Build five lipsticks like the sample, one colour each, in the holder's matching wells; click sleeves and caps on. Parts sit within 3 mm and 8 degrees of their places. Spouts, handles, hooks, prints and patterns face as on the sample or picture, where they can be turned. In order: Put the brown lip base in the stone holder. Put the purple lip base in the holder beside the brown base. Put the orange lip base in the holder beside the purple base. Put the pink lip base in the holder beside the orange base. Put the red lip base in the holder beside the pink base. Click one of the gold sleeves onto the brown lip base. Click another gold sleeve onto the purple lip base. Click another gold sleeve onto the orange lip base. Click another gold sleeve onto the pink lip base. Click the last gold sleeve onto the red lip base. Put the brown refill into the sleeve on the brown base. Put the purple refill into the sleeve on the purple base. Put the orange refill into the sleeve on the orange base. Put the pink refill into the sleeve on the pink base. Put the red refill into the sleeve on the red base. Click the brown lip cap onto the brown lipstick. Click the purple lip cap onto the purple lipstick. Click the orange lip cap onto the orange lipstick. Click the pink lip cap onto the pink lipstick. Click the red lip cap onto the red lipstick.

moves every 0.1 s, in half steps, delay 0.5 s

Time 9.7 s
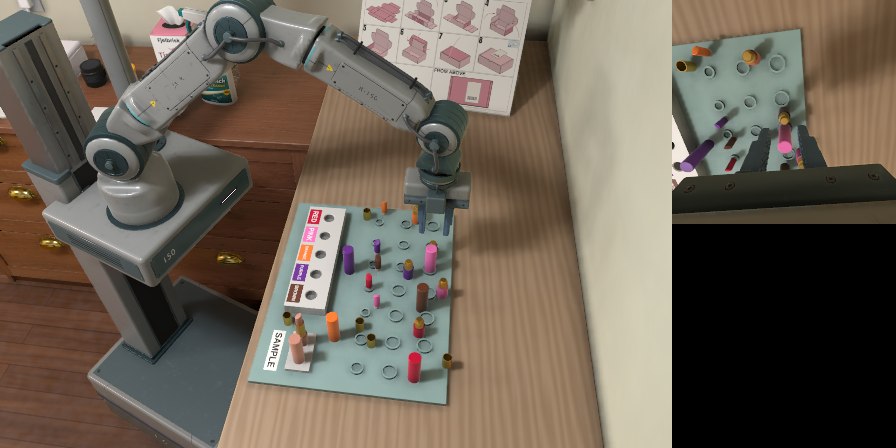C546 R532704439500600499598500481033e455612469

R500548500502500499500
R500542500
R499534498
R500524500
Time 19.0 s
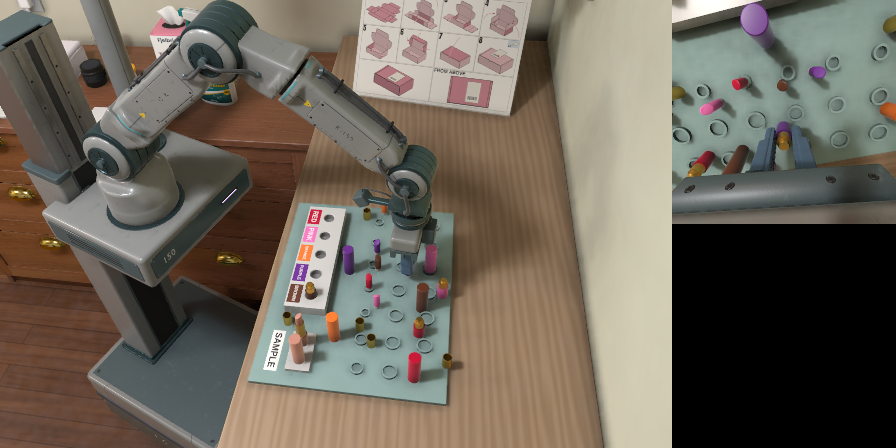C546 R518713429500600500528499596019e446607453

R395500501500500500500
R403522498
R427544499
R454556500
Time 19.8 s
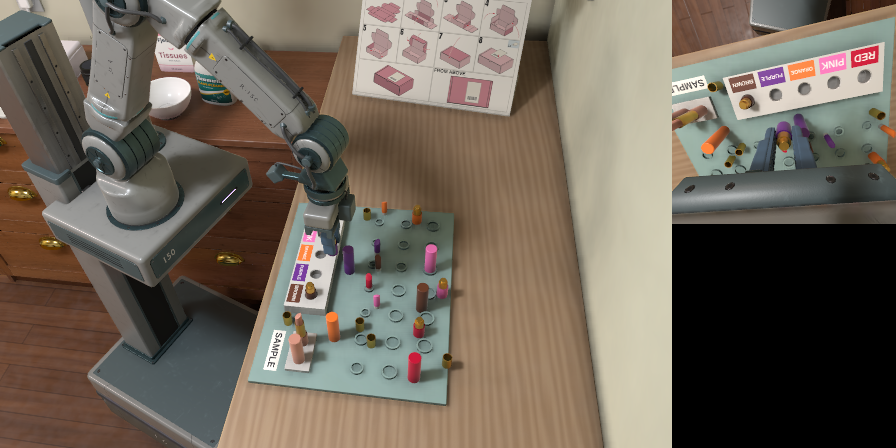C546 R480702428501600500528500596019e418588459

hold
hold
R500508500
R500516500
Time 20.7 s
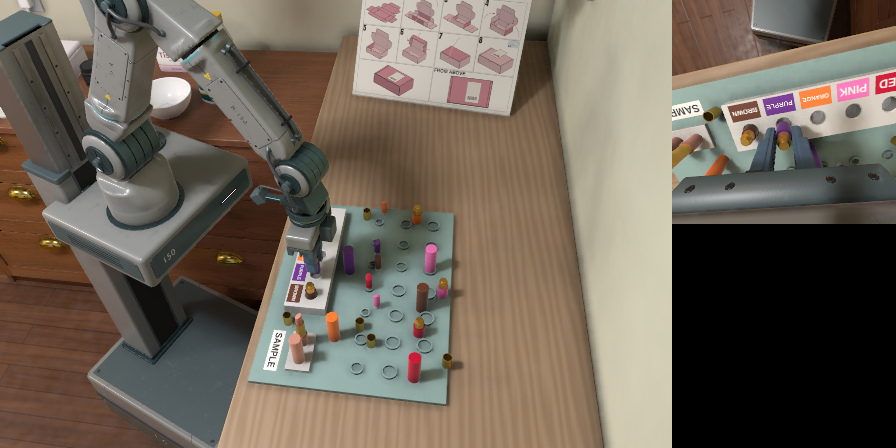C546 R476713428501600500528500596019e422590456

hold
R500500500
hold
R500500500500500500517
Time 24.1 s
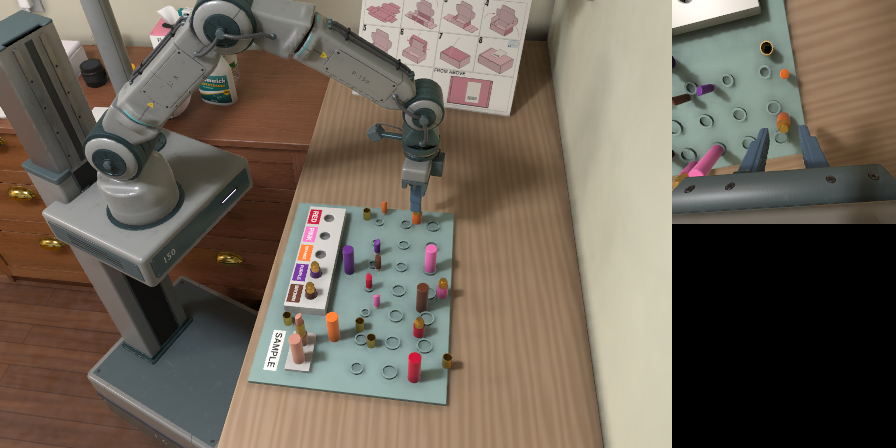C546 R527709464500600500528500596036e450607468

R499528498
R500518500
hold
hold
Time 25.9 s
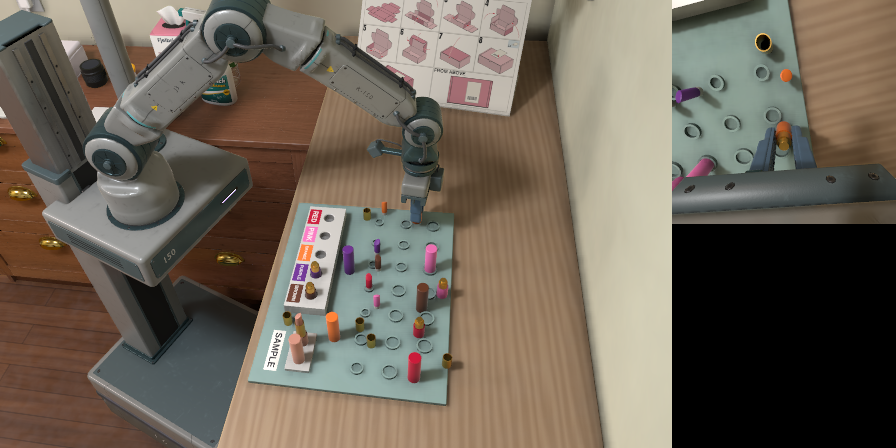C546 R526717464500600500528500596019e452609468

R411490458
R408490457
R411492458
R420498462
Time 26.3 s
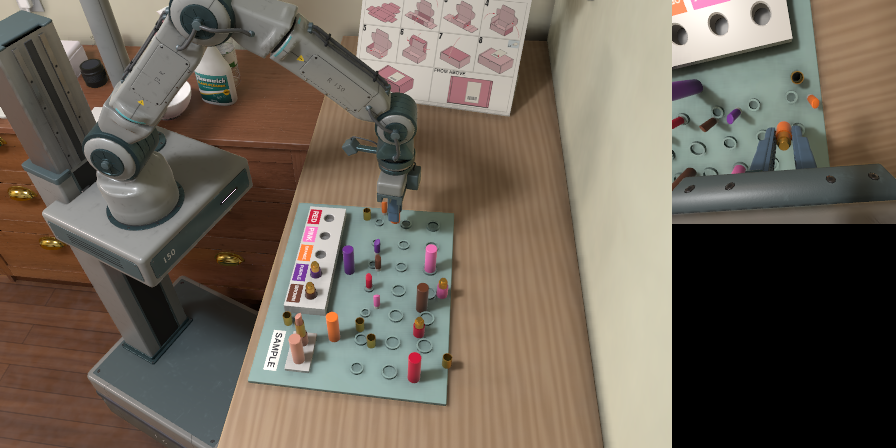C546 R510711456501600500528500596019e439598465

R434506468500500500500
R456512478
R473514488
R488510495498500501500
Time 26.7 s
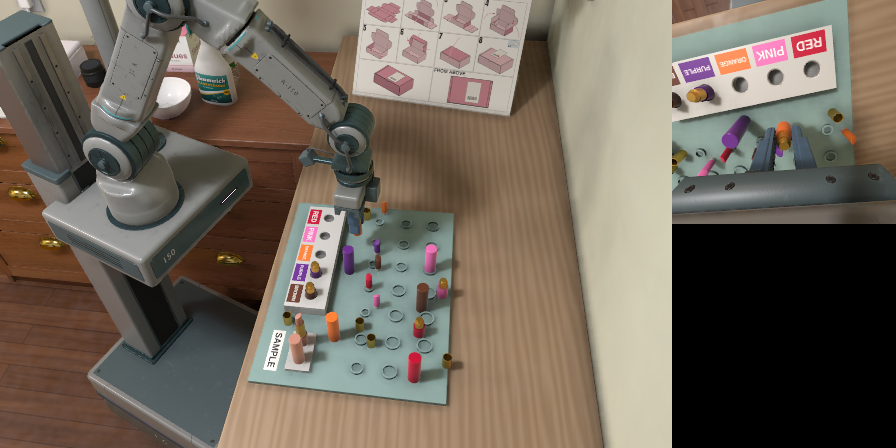C546 R491709447501600500528499596019e426591462

hold
hold
hold
R500508500
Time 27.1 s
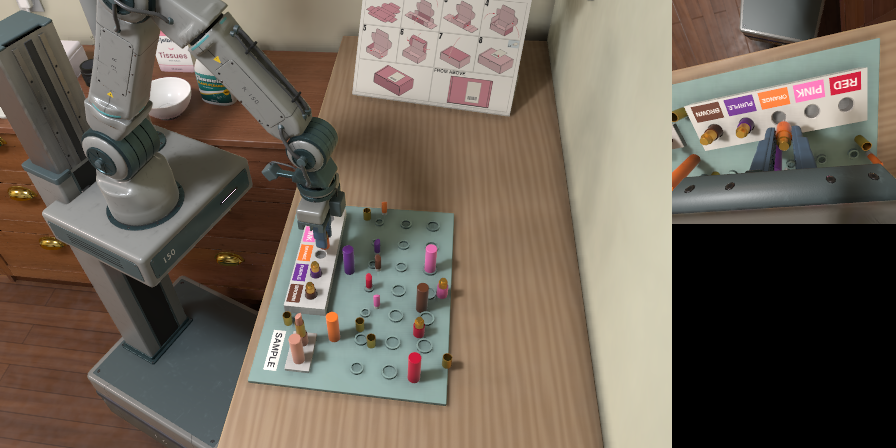C546 R479711441501600500528499596019e421588461

R500516500
R502522499
R500524500
R500520500
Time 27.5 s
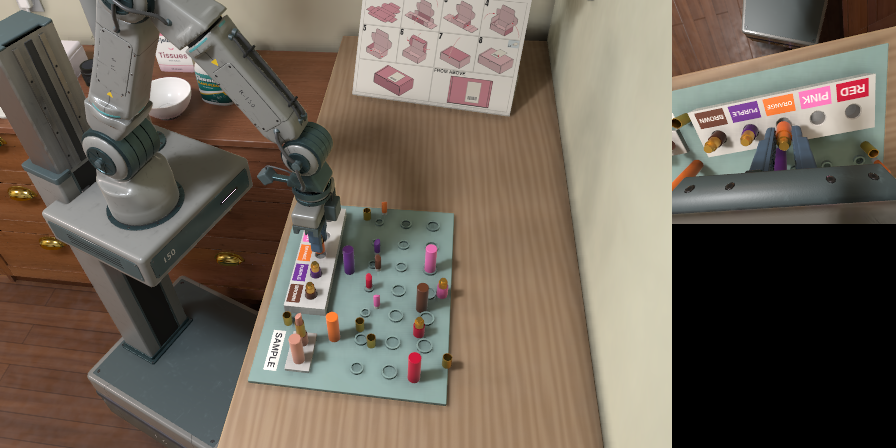C546 R478712441501600500528500596019e421589461

R500512500
R500506500
hold
hold
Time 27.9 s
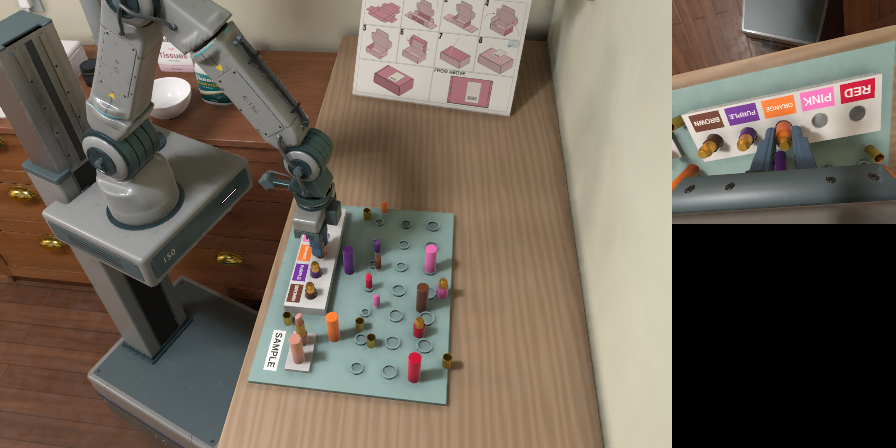C546 R478716440500600500528500596019e424590460

R500500500502500499515
hold
R500500500500500500500
hold
R500488500
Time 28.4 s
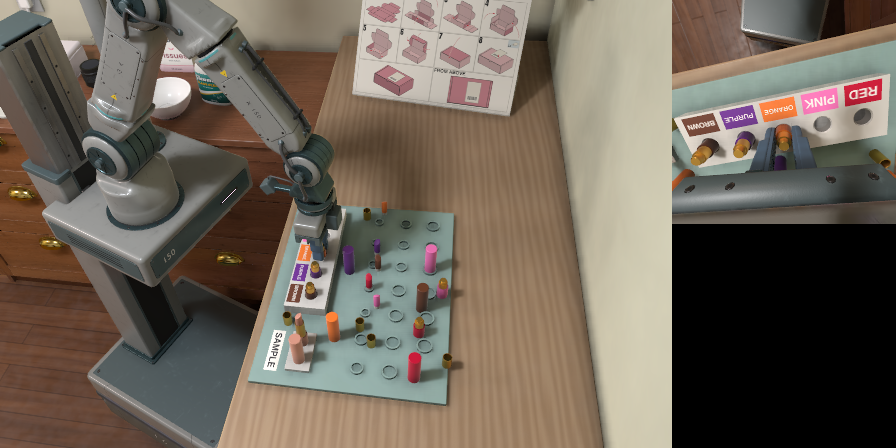C546 R478717441500600500528500596019e425591460

R499468498
R505440497
R515416494
R535414485
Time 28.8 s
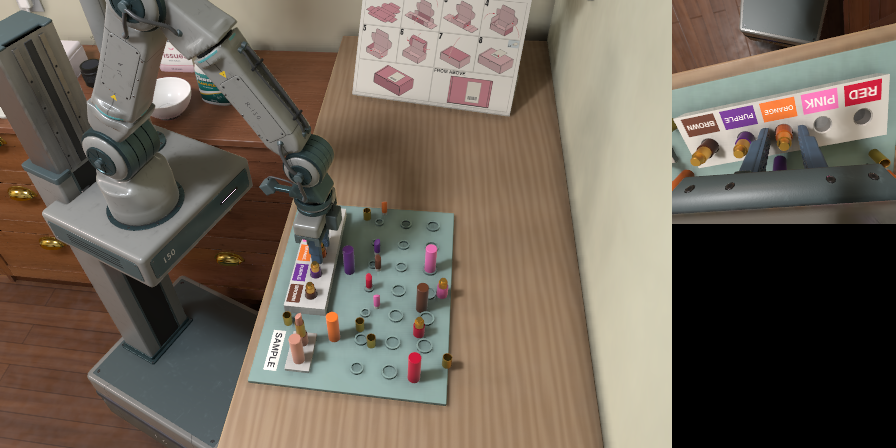C546 R478717441501600500528500596034e425591459

R557428475
R579452466
R591474461
R594492460
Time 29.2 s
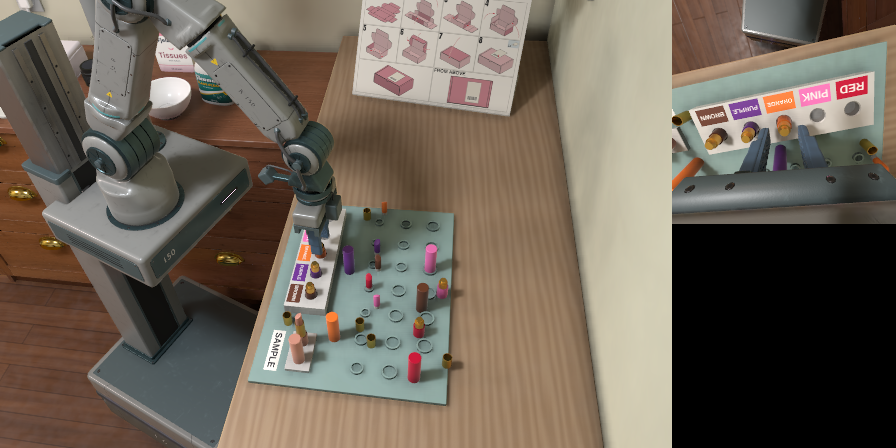C546 R479706440501600500528500596034e418587462

R596500459
R596504459
R596506459
R593516458
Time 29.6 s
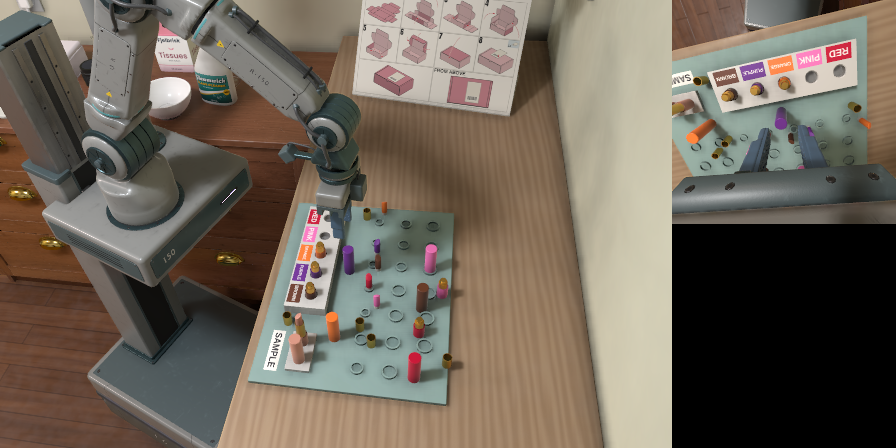C546 R495694434501600500528500596034e424590460

R591528459500500500500
R579542466
R557554475
R531552485
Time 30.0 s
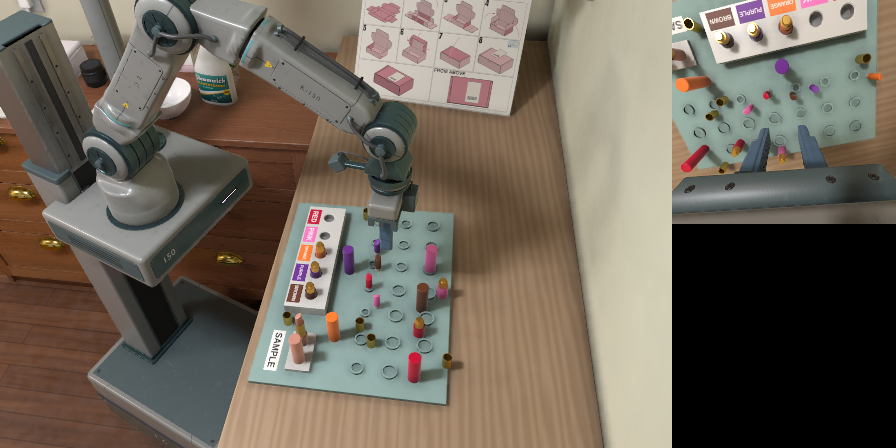C546 R515695425500600500528500596034e439601453

R514542492
R505526497
hold
R500502500
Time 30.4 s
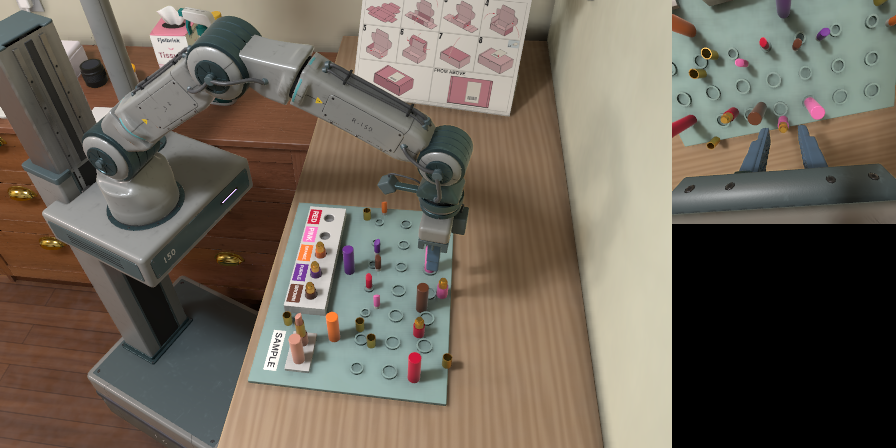C546 R532703418499600501528499596034e454618447

hold
hold
R498516501
R498530501
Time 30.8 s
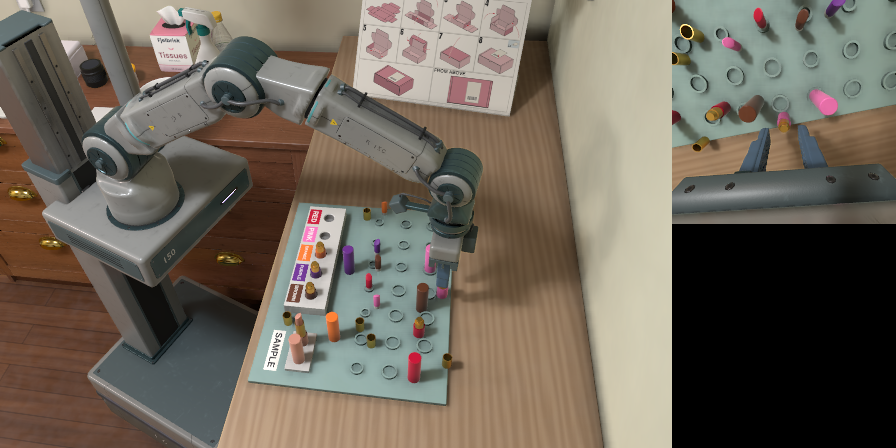C546 R534709417500600500528500596034e456622446

R500540500
R500538500
R500528500
R500516500
R500508500
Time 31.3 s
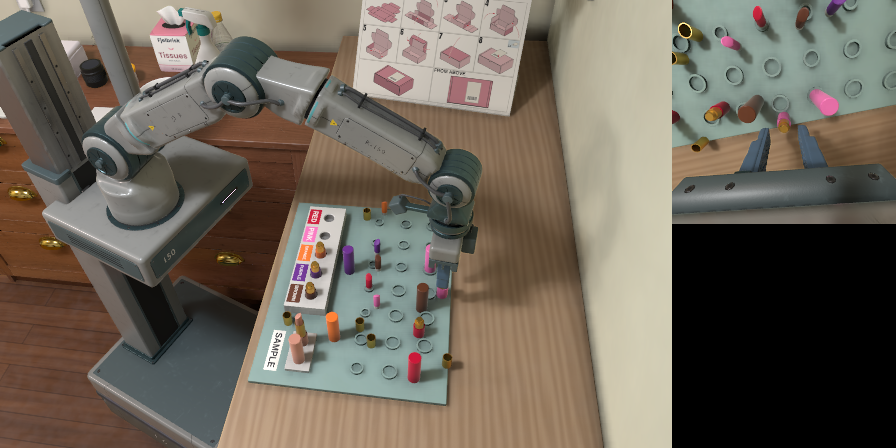C546 R534712417500600500528500596034e457623446

hold
hold
hold
R500500500499500498483
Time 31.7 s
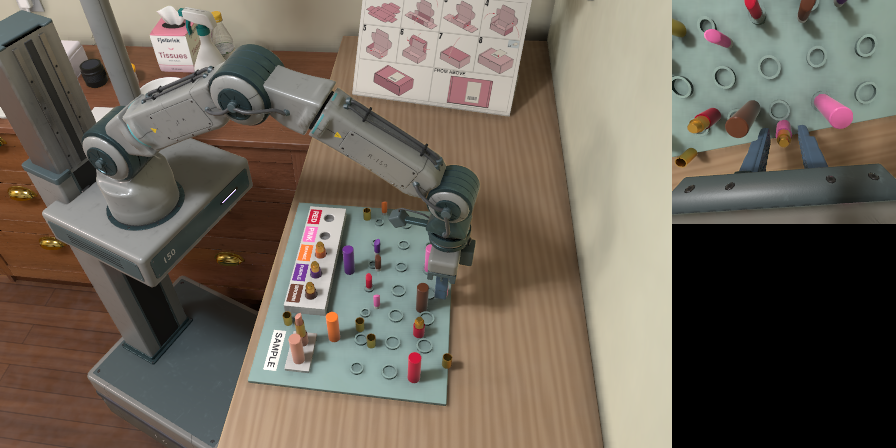C546 R534718417500600500528500596034e458625445

hold
hold
hold
R498488501
R498466501
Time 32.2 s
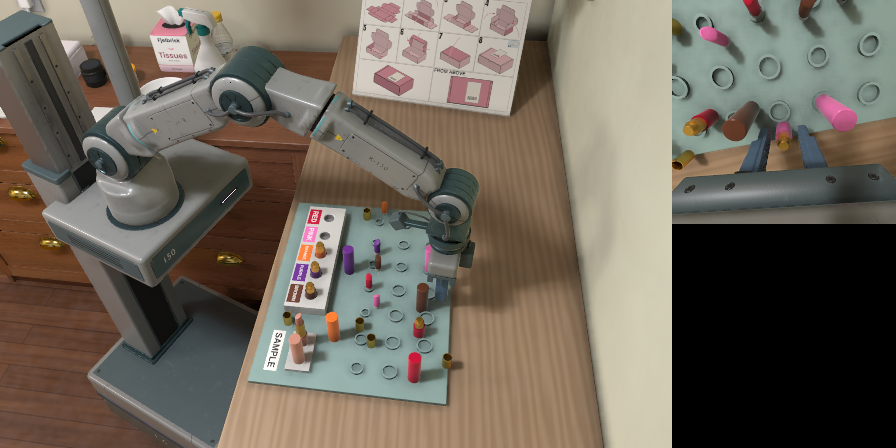C546 R534719417500600500528500596034e458625445

R496436502
R492410507500502500500
R474406519500504500500
R452418533500506500500
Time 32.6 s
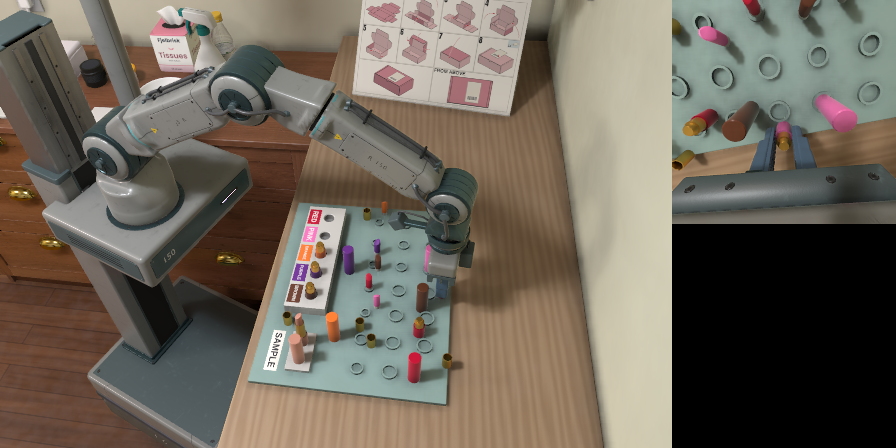C546 R534719417501600500528500596019e458624445

R431446545500506500500
R418478554501506502500
R412504560501508502500
R412516560500508500500
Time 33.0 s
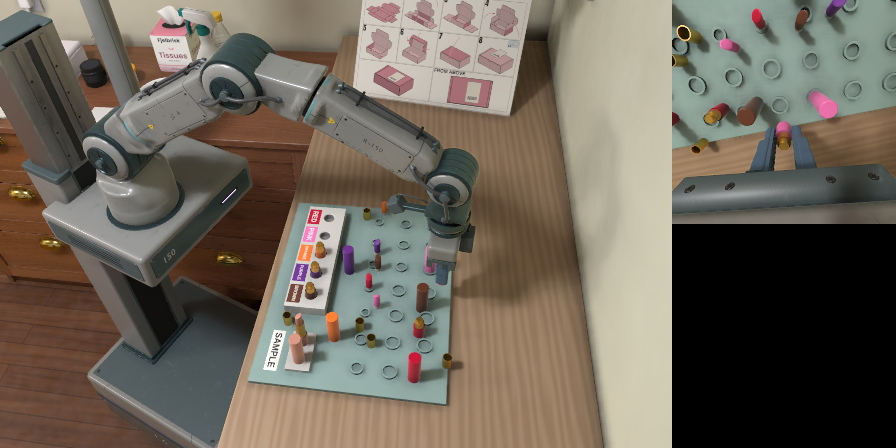C546 R532704418501600500529500596019e452616448

R411520558500508500500
R411522558500506500500
R412526560501506502500
R414530559501508502500
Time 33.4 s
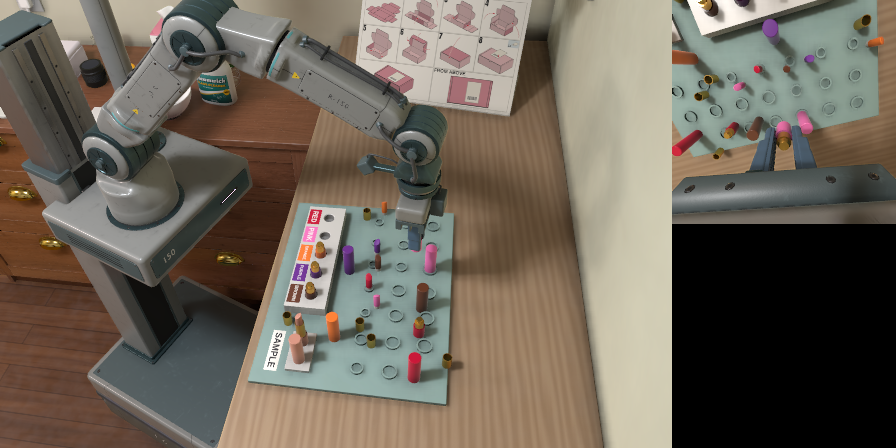C546 R517695428501600500534500594019e439600456

R422534552500508500500
R433536544500506500500
R451536531
R474534519501502502500
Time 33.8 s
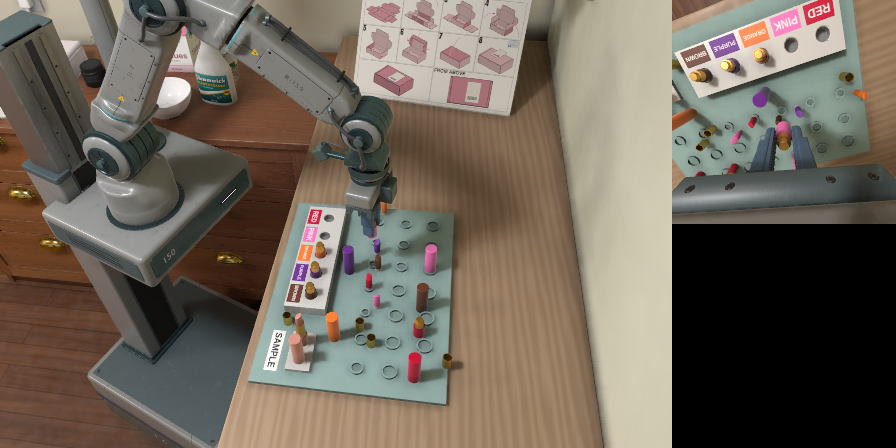C546 R498700441502600499539500592019e426591463

R490524508
R496510502500502500500
hold
R500500500
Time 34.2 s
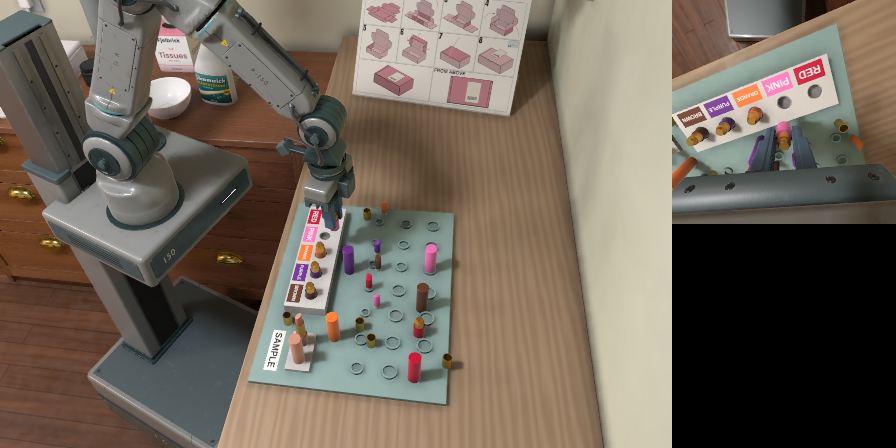C546 R482707451502600499543500590019e420587467

hold
R502504499
R499512498501500502500
R499520498
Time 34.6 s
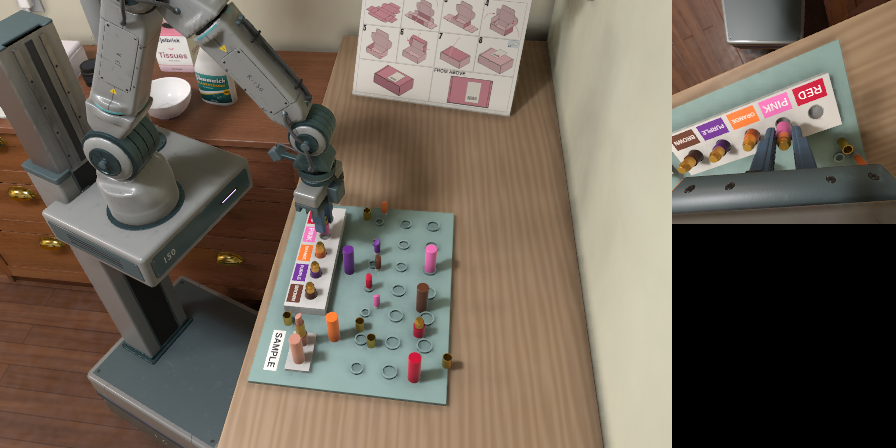C546 R480711453501600499544500590019e421588467

R502524499
R500520500
R500516500
R500510500
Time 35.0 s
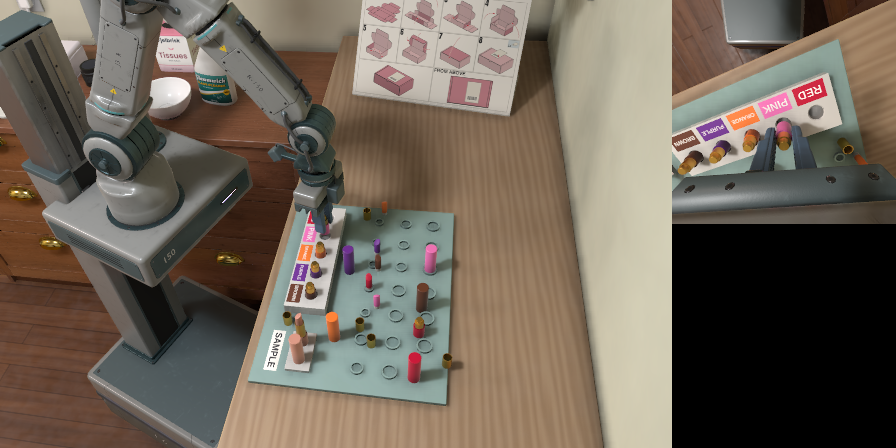C546 R480712453501600500544500590019e423588467

hold
hold
R500500500500500500517
hold
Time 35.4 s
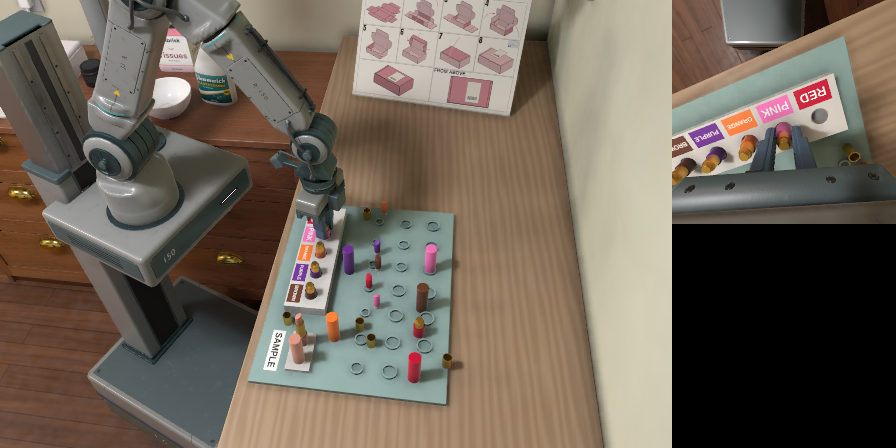C546 R480717453500600500544500590019e426590466

hold
hold
R500490500
R500468500
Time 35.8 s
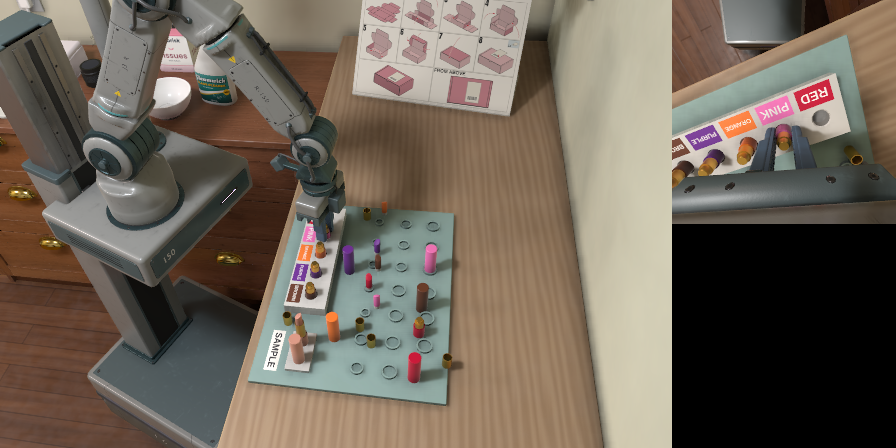C546 R480717453501600500544500590020e426590465

R501440497
R505416493
R517416477501502502500
R533432452
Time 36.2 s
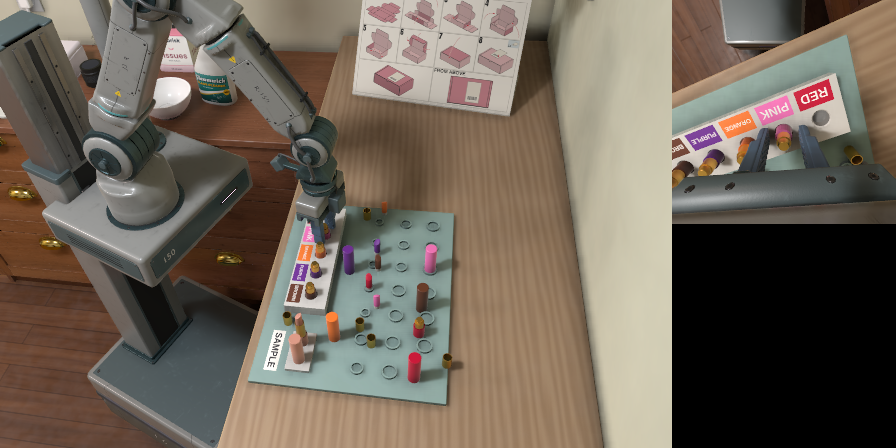C546 R480717453501600500544500590036e426590466

R549458432500502500500
R557482421500504500500
R559496417
R560500414500504500500
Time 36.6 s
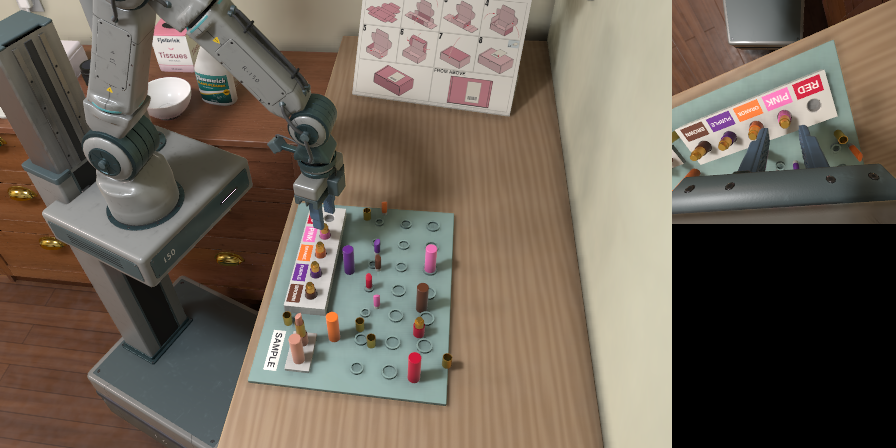C546 R481701451501600500545500589036e417586468

R560500414
R559500417500502500500
R559502417500502500500
R559502417499504498500
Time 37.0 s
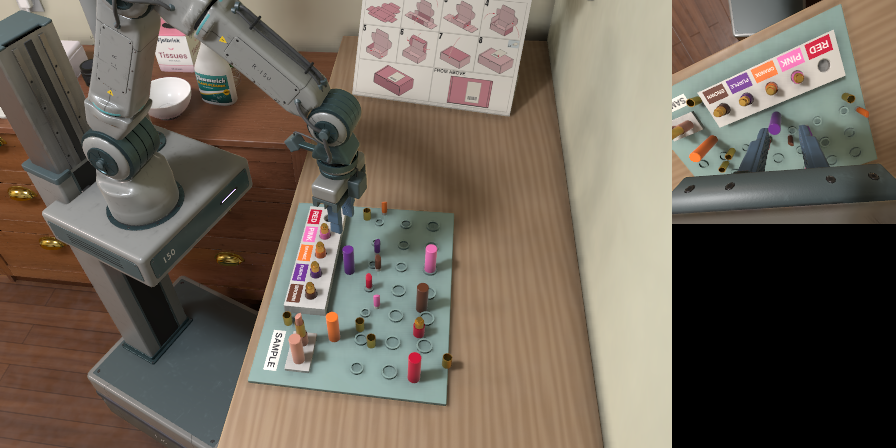C546 R493696435500600500547500588036e424590462

R559510417499504498500
R559524420
R549540432498502501500
R535552451
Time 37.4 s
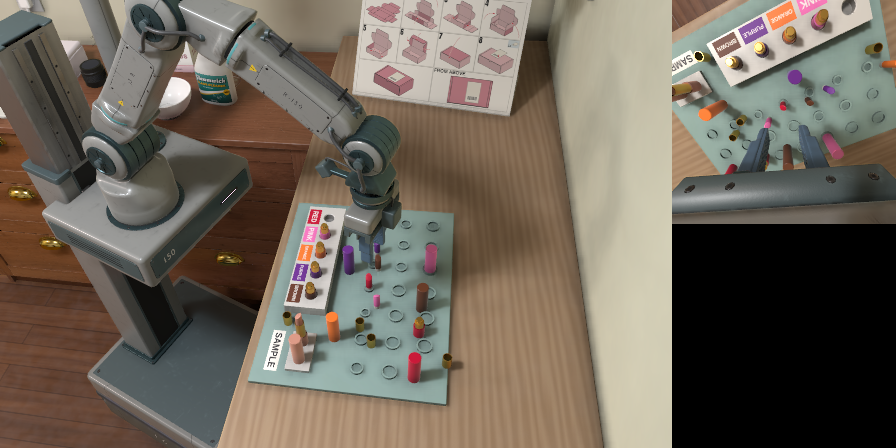C546 R506696417499600501548500587036e435599452

R520550473499504498500
R508542486
R502526495
R502510499
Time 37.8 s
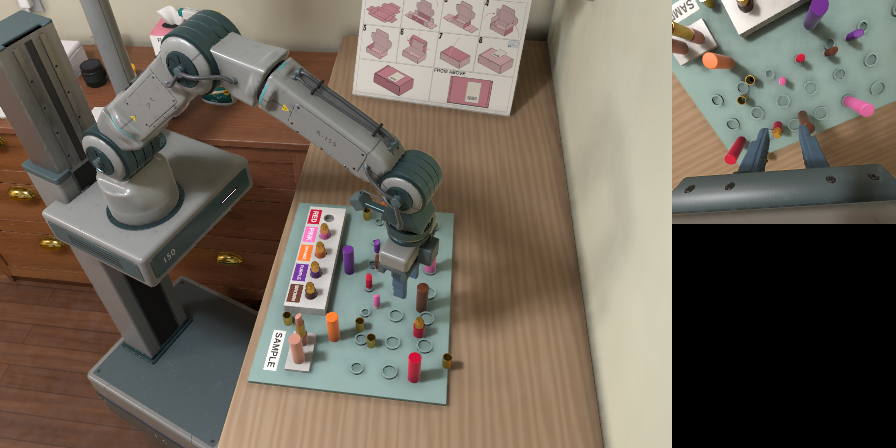C546 R518700400499600501550500586036e447613442

hold
hold
R498500501
hold
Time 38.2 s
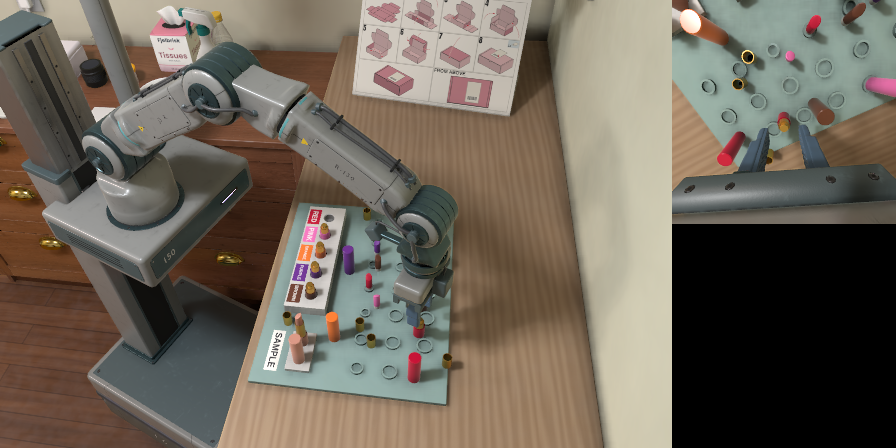C546 R521709397500600500552500586036e450620438

hold
R500516500
R500532500
R500540500
R500536500
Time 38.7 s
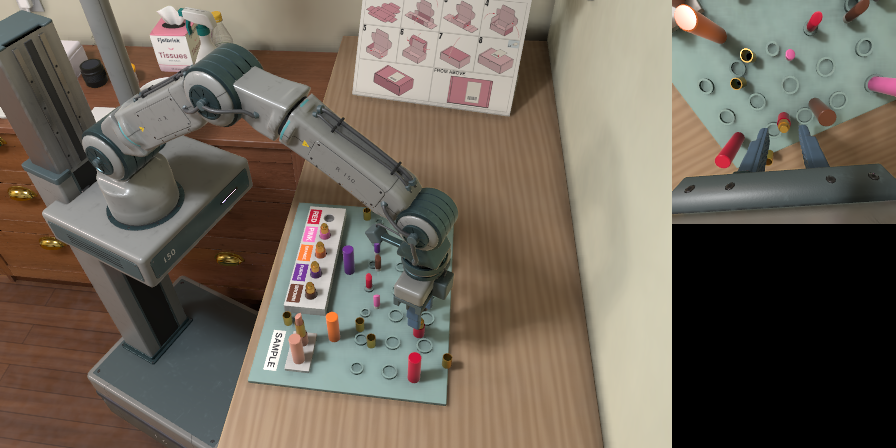C546 R521709397500600500552500586036e450620439

R500526500
R500518500
hold
hold
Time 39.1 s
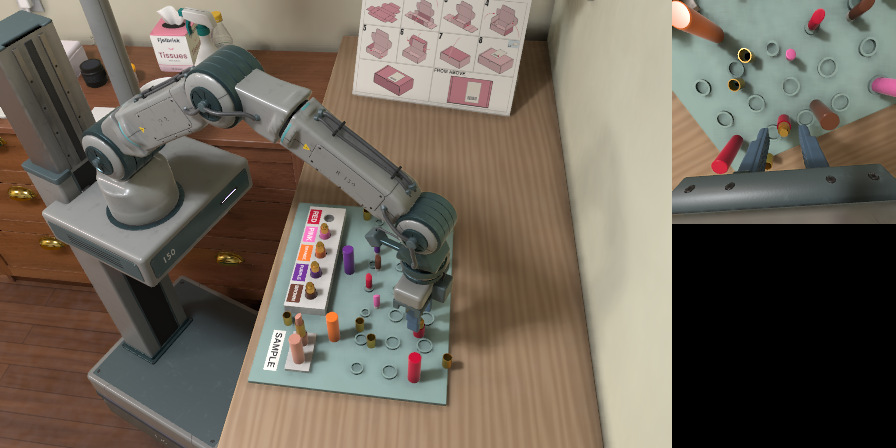C546 R521714397500600500552500586036e452622438

hold
R500500500
R500500500500500500481
hold
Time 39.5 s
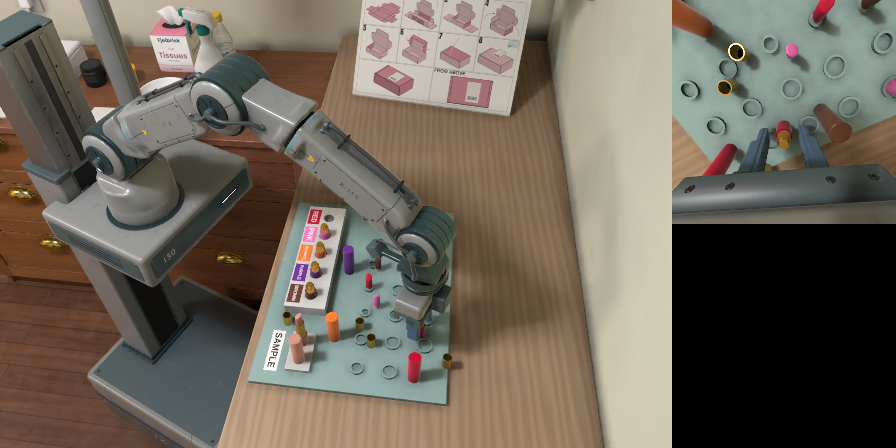C546 R521719397500600500552500586036e453623437

hold
hold
R500496500
R500476500
